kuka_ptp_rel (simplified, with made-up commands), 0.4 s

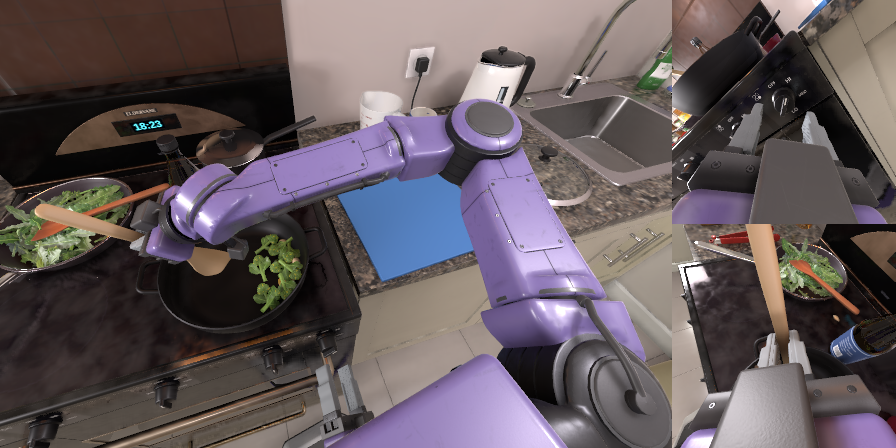R joints 106 25 84 112 -104 -52 49, 499 119 1082, 52 63 -58, 85 -46 27, 16. L joints -12 12 94 105 106 -90 64, 238 -90 848, 99 -17 0, -11 -63 -77, 56. Torso joints 734. Base. Head -26 50. Camera 119 -34 1445, 58 -28 -77, -44 -90 0

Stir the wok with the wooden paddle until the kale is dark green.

R: PTP_REL {A1 -5.55, A2 5.08, A3 -2.52, A4 -3.08, A5 -8.96, A6 10.30, A7 -6.93}
R: GRIP(0.1)
